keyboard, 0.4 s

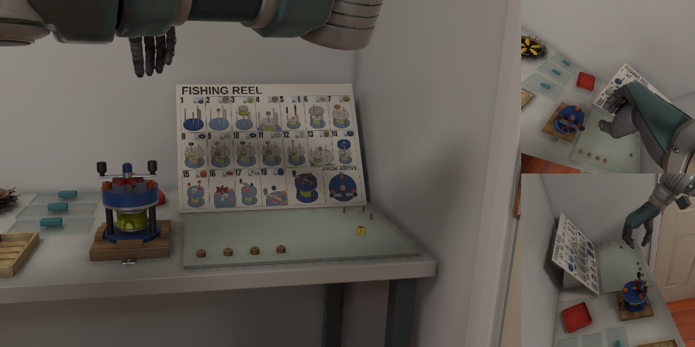R -197 42 838, 0 100 0, -10 0 100, 22, tips 15 28 125, 21 65 126, 4 65 125, -12 66 122, -28 68 109. Base. Camera 361, 0 26 97, 100 -1 0

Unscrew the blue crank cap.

> a27 f73 w5 q1 x1
